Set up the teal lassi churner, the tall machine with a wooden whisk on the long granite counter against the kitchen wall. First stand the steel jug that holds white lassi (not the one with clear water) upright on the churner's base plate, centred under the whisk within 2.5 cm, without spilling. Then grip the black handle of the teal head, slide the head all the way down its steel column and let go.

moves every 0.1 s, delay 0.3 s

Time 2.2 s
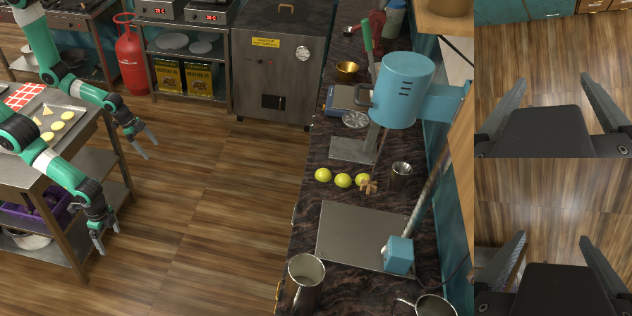C544 R396763429500600500473500404080e356659445 L413763539546588487473500404080e332682562

hold
B502501498
B507504492
B515507484
B523511476
B530514468
B537517460
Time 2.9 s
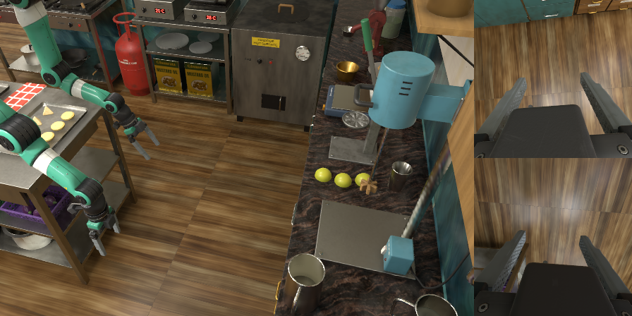C544 R397764427500600500470500404080e357659445 L417763537546588486471500404080e336682562

B543519454
B548521448
B553523443
B558525439
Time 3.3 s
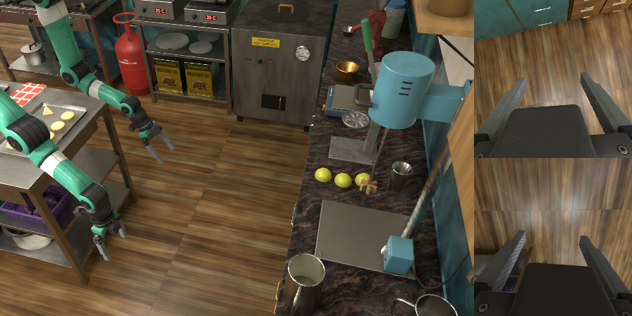C544 R403764421500600500460500408080e366659443 L436763528544588481460500408080e358682562

B561526435
B563527432
B565527431
B566527431
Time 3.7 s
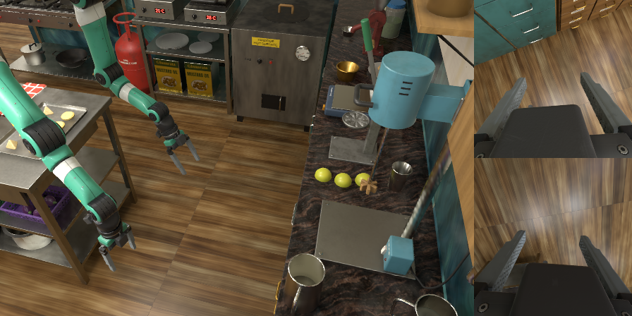C544 R412763410500600500444500417080e379659438 L463763509540588473444500417080e393682556

B565527431
B563527432
B561526434
B559525437
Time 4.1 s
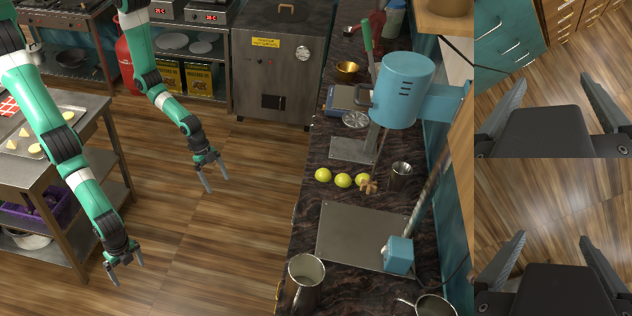C544 R419763395500600500428500431080e392659430 L490763481533588465428500431080e431682542

B555524441
B550522447
B544520453
B538517459
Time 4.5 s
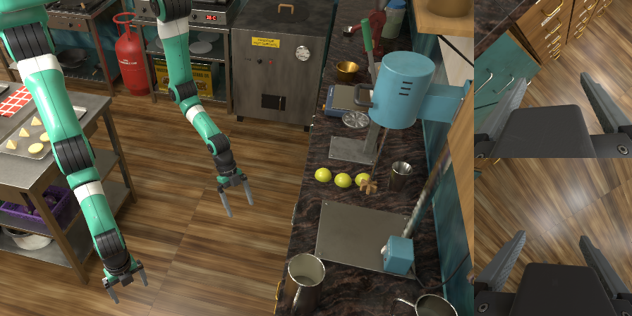C544 R422763381500600500416500446080e403659420 L508763452526588460416500446080e462682523

B532514465
B525511473
B517509481
B509505489
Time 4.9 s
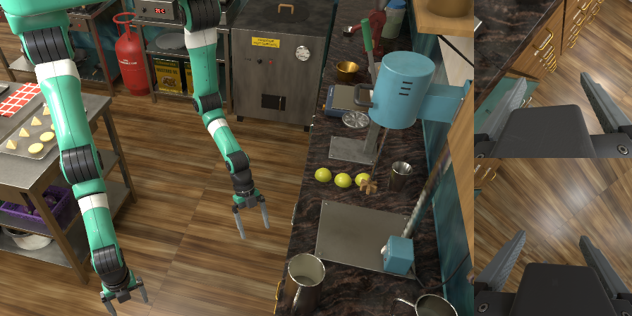C544 R423763371500600500410500457080e409659412 L517763431521588457410500457080e481682507

hold
hold
hold
hold
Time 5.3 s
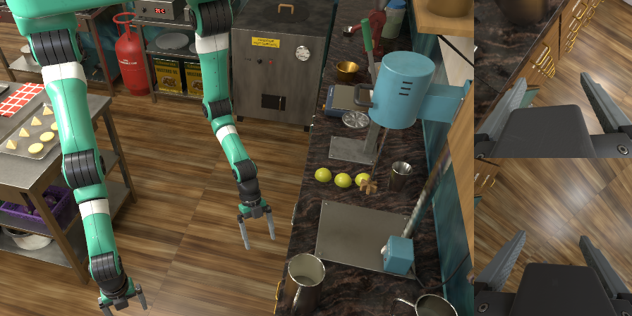C544 R423763368500600500408500461080e410659410 L519763424519588456408500460080e486682502

hold
L496500501497501501470
L491500503494502502500
L483498505489503504500
L478495505484504504500
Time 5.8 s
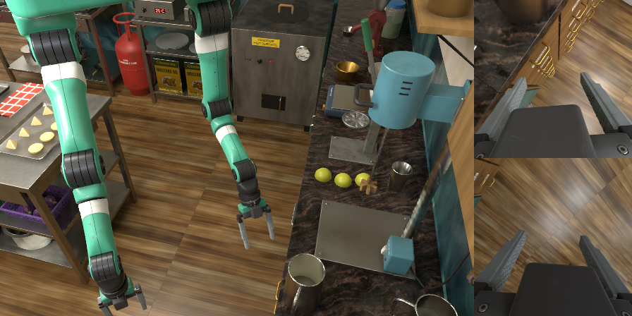C544 R423763368500600500408500460080e410659410 L519763424519588456408500460080e486682502

L476490505480503503500
L478485504478502500500
L483479502478500498500
L490475500479498495500
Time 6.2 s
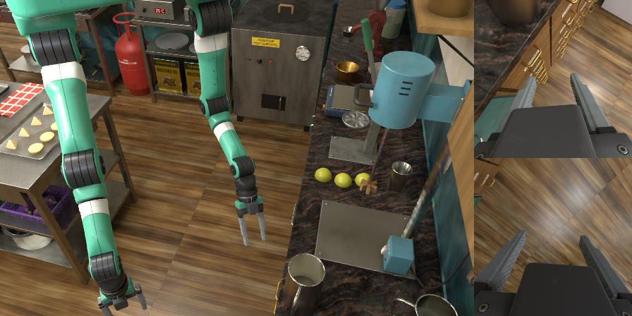C544 R423763368500600500408500460080e410659410 L513762426513581443407490465050e482681511

L500473498481495493500
L507474497484493492500
L510479496489493493500
L509485495493495495500
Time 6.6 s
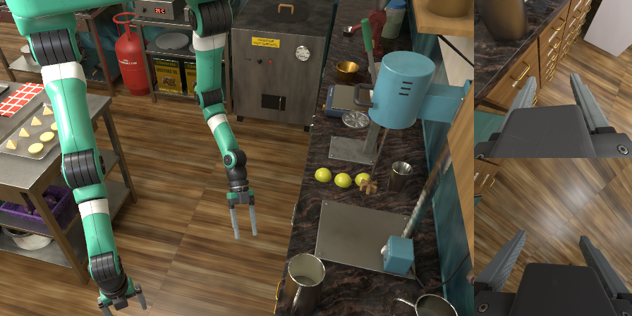C544 R423763368500600500408500460080e410659410 L508754427516563424407484468050e478679520

L508488493494497496500
L507490494496497497500
L508492495497496497500
L508492496498496497500
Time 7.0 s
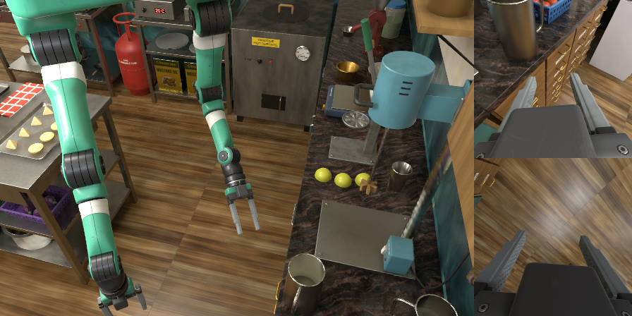C544 R423763368500600500408500460080e410659410 L511747425526551418408487463050e479679522

L511489492497494496500
L519482485496490495500
L527477477497486494500
L532475472499483495500
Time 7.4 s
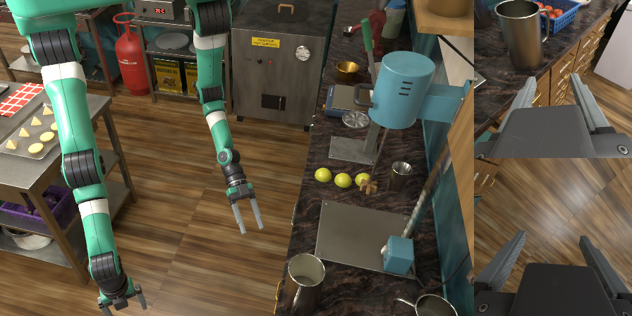C544 R423763368500600500408500460080e410659410 L514744424531546417409488460050e480679521

L533477468502481498500
L533480467504480501500
L532483468506481504500
L529488473509482508500
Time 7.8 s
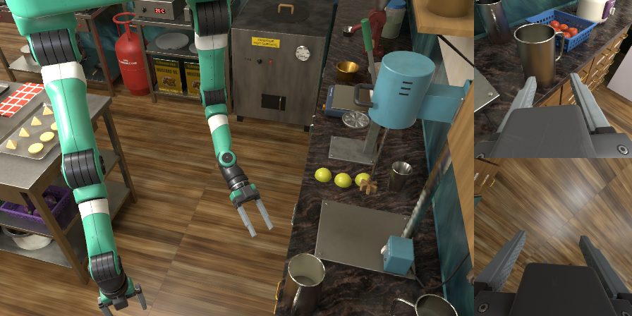C544 R423763368500600500408500460080e410659410 L524736415547540421416492446050e484681514

L527492480511484510500
L525497488513485511500
L524501495514487512500
L522504502514489513500
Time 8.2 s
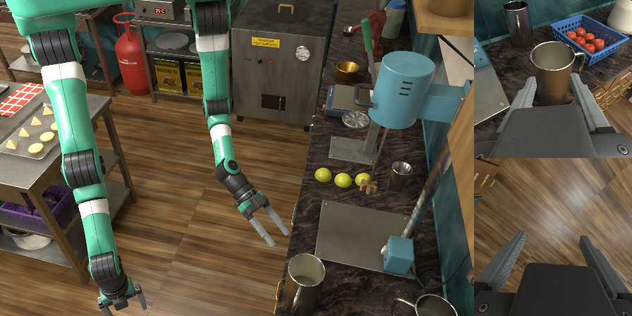C544 R423763368500600500408500460080e410659410 L535730404562548438432493427050e487682498

L518504506513491512500
L513504508510494510500
L509503506507496507500
hold
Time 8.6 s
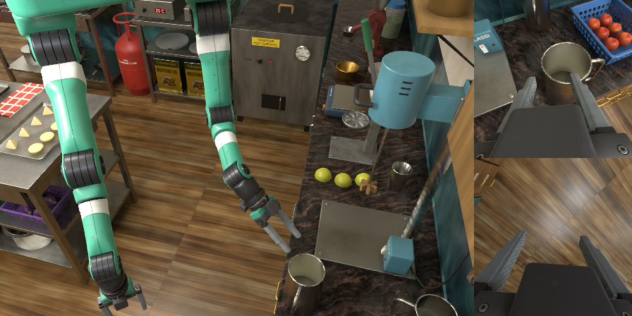C544 R423763368500600500408500460080e410659410 L543731402561566457445497417050e490680486

hold
hold
L505504498500499500490
L510509494
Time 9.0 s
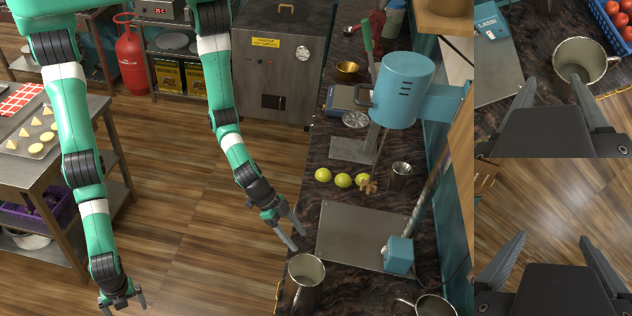C544 R423763368500600500408500460080e410659410 L546732404558574465449500414050e492679483

L517517489
L521523486
L522525486
L519523489
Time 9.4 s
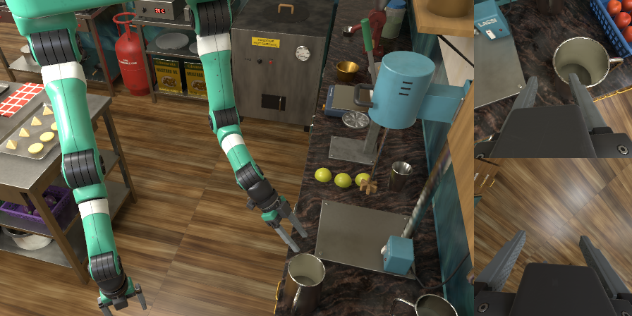C544 R423763368500600500408500460080e410659410 L548734403558574466449500414040e493678480

L513518492
L509512495
L505508496
L504505498
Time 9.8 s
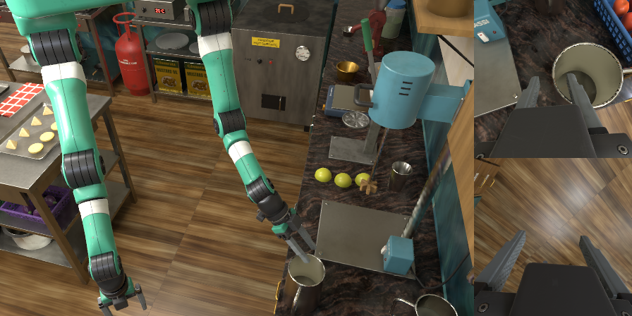C544 R423763368500600500408500460080e410659410 L556742398558574466449500414040e498675471

L503503499
hold
L500501500
hold
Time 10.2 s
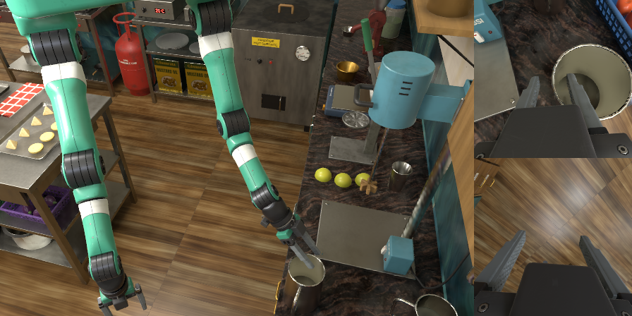C544 R423763368500600500408500460080e410659410 L558745397558574466449500414040e500673468

L500500500500501500460
L500500500
hold
hold
hold
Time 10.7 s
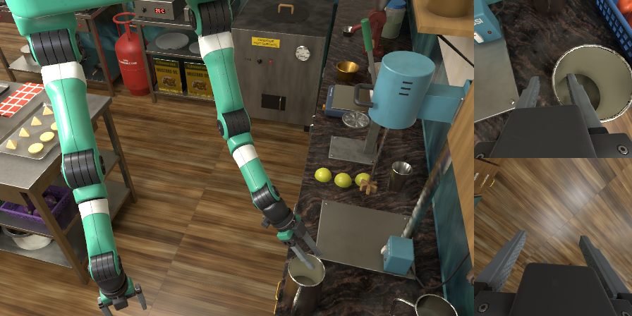C544 R423763368500600500408500460080e410659410 L558745397558574466449500414034e500673468

hold
L500498500
L500493500
L500484500
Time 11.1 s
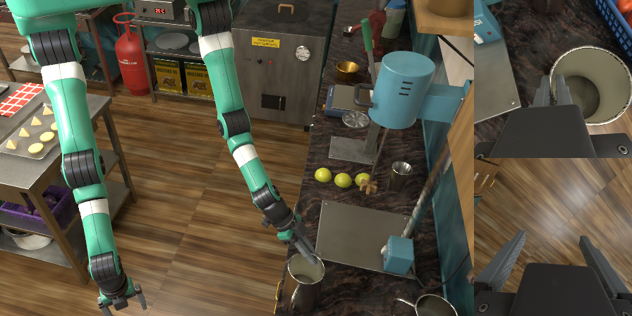C544 R423763368500600500408500460080e410659410 L558745397558574466448500414007e500673468

L501473498
L501471498
L500473499
L500481499
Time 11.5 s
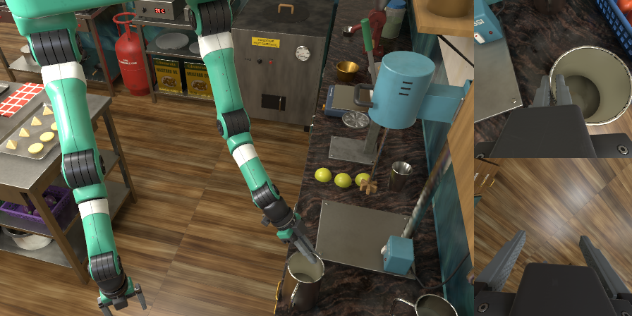C544 R423763368500600500408500460080e410659410 L558742397557575467448501414007e499674470

hold
hold
hold
L500498499
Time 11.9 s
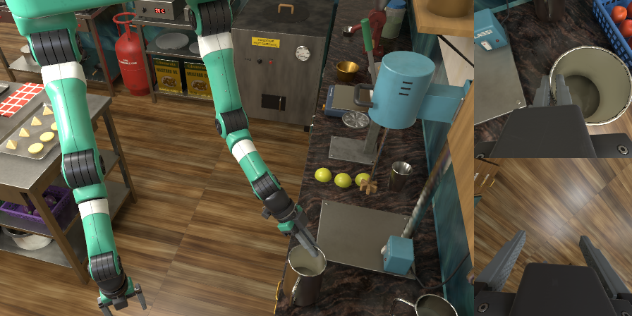C544 R423763368500600500408500460080e410659410 L558734397557575466449501414007e498675472

hold
hold
L501498498
hold
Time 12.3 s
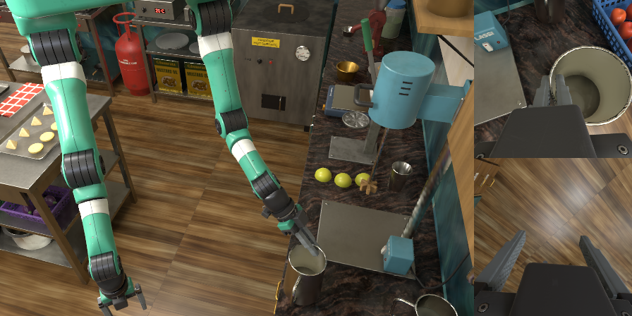C544 R423763368500600500408500460080e410659410 L558734397558574466449501414007e498675472

L501498499
hold
hold
L504499505499497501500
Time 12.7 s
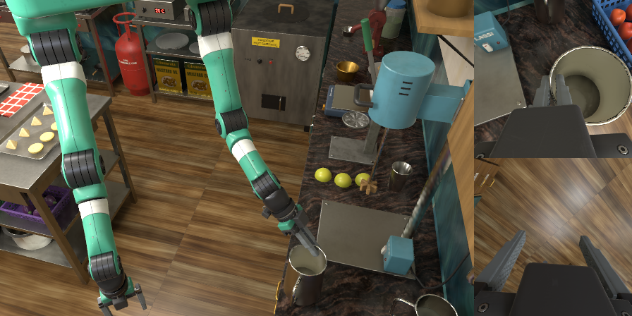C544 R423763368500600500408500460080e410659410 L558734397558574466449501414007e498675472

L509498512498495501500
L518497523499490501500
L524495533499487500500
L530492542499484500500
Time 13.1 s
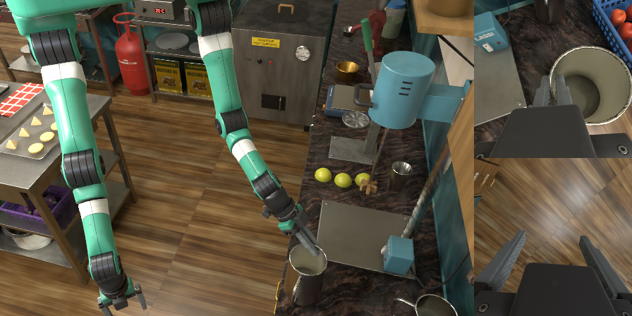C544 R423763368500600500408500460080e410659410 L559734398558574467450501413007e499675473

L532491547499482500500
L534492549499481500500
L534494549499480500500
L535496549499480500500
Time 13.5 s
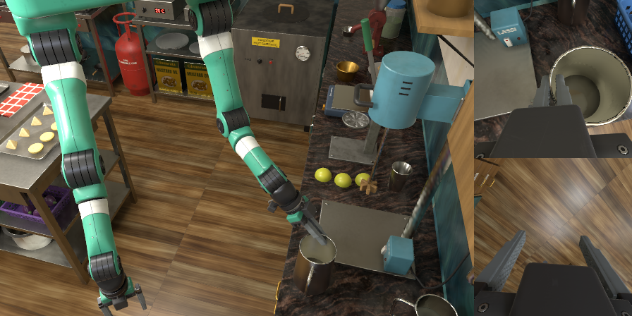C544 R423763368500600500408500460080e410659410 L568732410562575476464500407007e500677477

L535499549500481500500
L536501548499481500500
L535504548499481500500
L536505548499482500500
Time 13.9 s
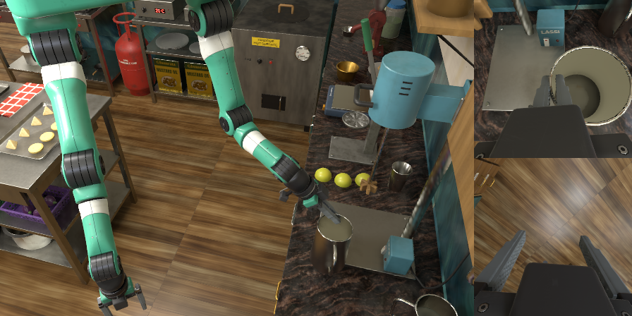C544 R423763368500600500408500460080e410659410 L580731428566575492488500401007e503677480

L535507545500482500500
L530511538499485500500
L523514529499488500500
L513515516
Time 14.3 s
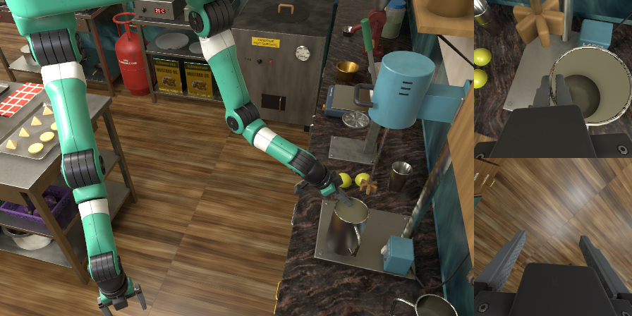C544 R423763368500600500408500460080e410659410 L593733445566575507511500401007e510675480

L506513506
L501510500
L500507499499500500500
hold
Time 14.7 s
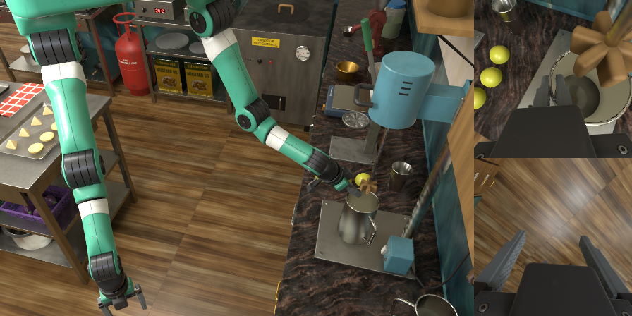C544 R423763368500600500408500460080e410659410 L601738455565574517525500403007e515672478

hold
hold
hold
hold
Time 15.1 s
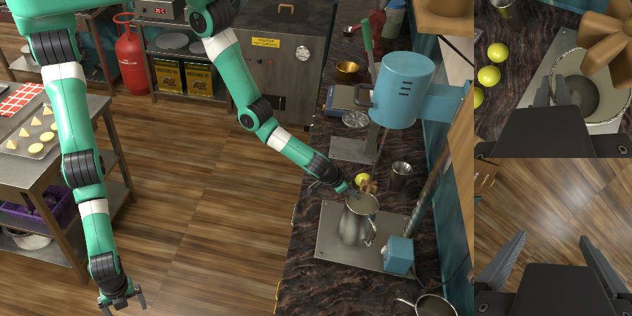C544 R423763368500600500408500460080e410659410 L601741455564575517525500403007e516672478

hold
L500500500
hold
hold
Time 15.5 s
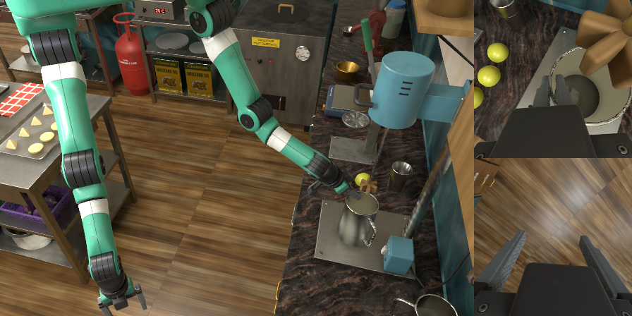C544 R423763368500600500408500460080e410659410 L601741455565575517525500403007e516672478

L500502500500500499532
hold
hold
hold
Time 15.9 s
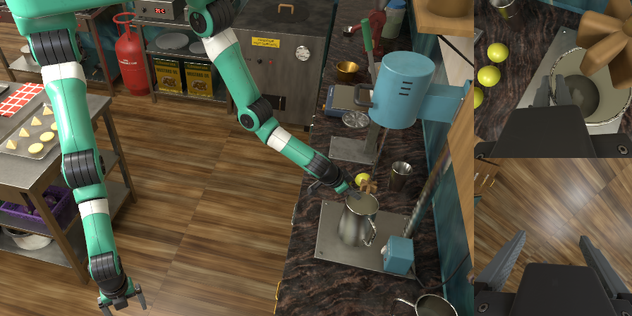C544 R423763368500600500408500460080e410659410 L601741455564575517525500403007e516672478

hold
hold
hold
hold
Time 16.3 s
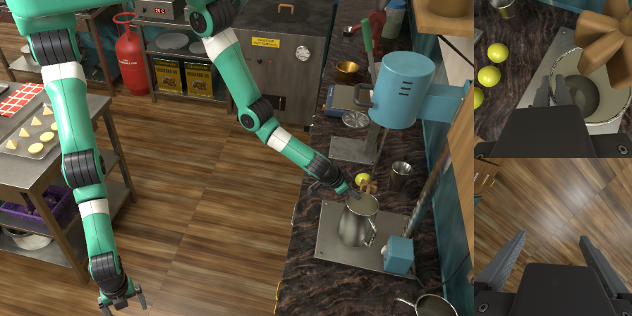C544 R423763368500600500408500460080e410659410 L601741454564575517524501403007e516671478

hold
hold
hold
L500499500
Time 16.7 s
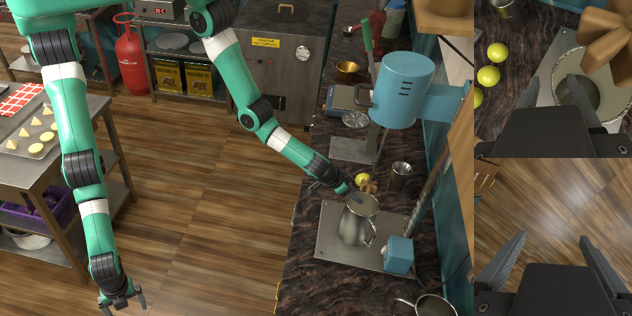C544 R423763368500600500408500460080e410659410 L601741455565574517525500403039e516672478

L498497499
L495493498
L487486496
L478476494
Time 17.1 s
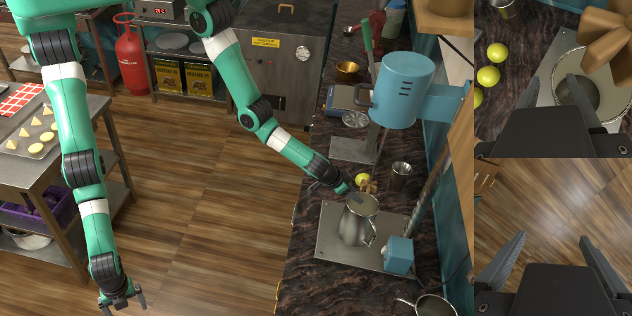C544 R423763368500600500408500460080e410659410 L601741455565574517525500403039e516672478

L469467491499499499500
L463461489497497497500
L462457487494495495500
L467454488490492492500
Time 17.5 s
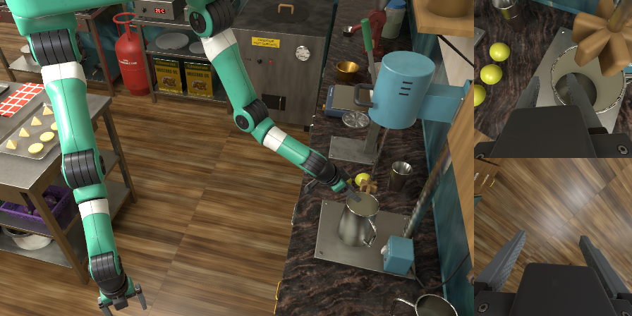C544 R423763368500600500408500460080e410659410 L596735453565574516524500403039e509676481

L473452490487490490500
L478450492485488489500
L479449493484488489500
L480448495484488489500
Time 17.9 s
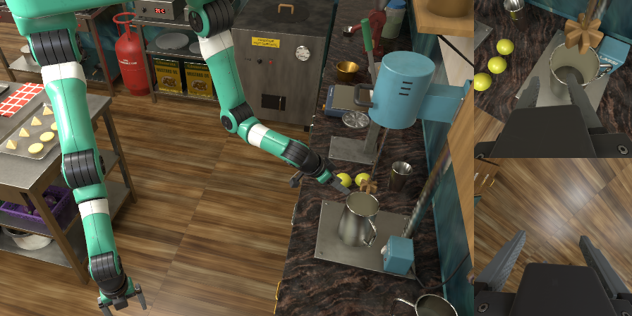C544 R423763368500600500408500460080e410659410 L583719449569571514530489405039e499679485

L479446496484489489500
L477445498485489489500
L475444499485490488500
L474444500485490488500
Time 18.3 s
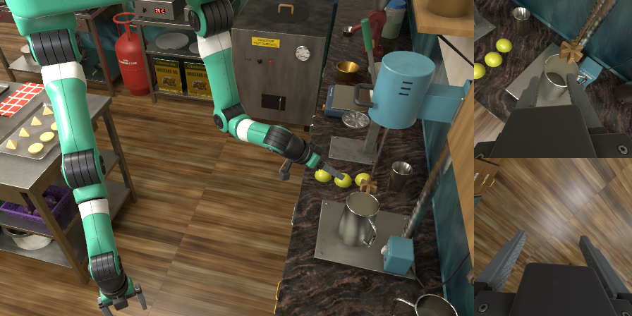C544 R423763368500600500408500460080e410659410 L575701447576564511540467415039e495680486

L474445502484490488500
L473446504484490488500
L474449505483490489500
L477451505483490490500
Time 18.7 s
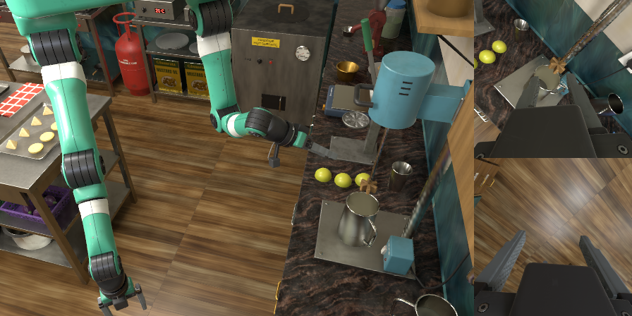C544 R423763368500600500408500460080e410659410 L566681446583555509543446428039e493680485

L482454504482490491500
L486457503482489491500
L493458501482489491500
L500457499482490492500
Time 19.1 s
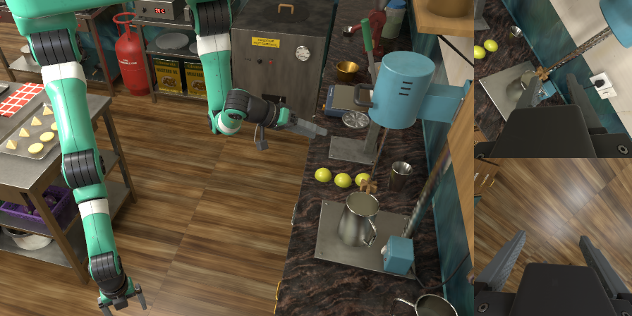C544 R423763368500600500408500460080e410659410 L557663448589546508543427446039e491679480

L509456497482490492500
L516456495483490491500
L520460495486492492500
L518467496489494493500
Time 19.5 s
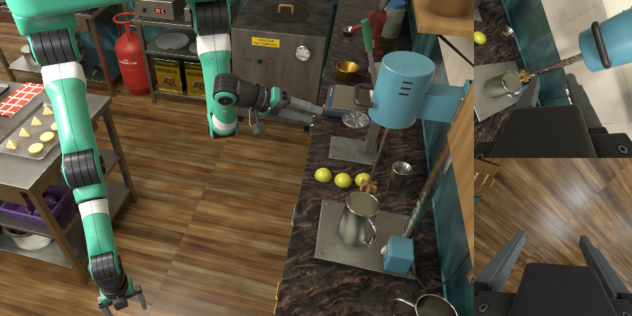C544 R423763368500600500408500460080e410659410 L555648448592539509540414470039e492674469

L514478498493496495500
L507489499
hold
L500499500
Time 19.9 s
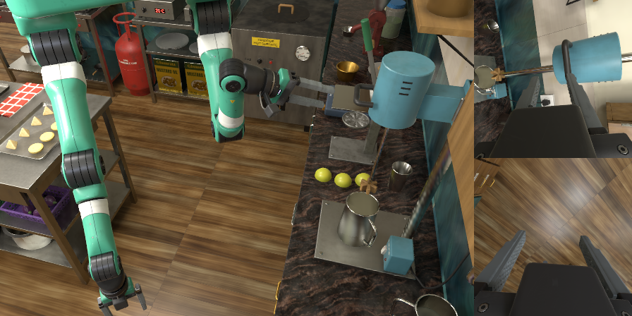C544 R423763368500600500408500460080e410659410 L562635447594533512535407489039e497668459

hold
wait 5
L507501502500500500496
L516503503
L529505505
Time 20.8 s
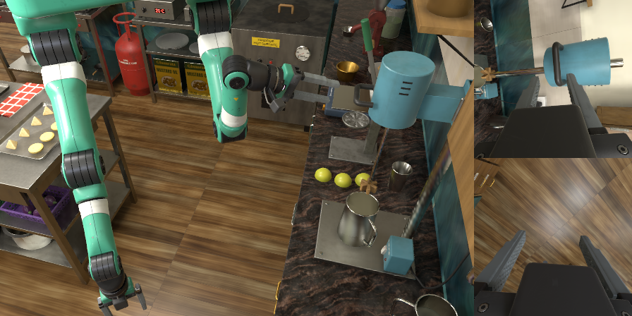C544 R423763368500600500408500460080e410659410 L563633447594532513533406491039e497668459

L538508506
L539508507
L534508506500501500500
L525506504
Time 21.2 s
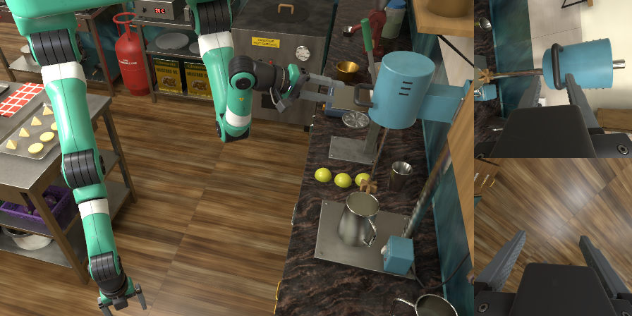C544 R423763368500600500408500460080e410659410 L569634448594532513533406491035e502669462

L517505502
L509503501
hold
hold
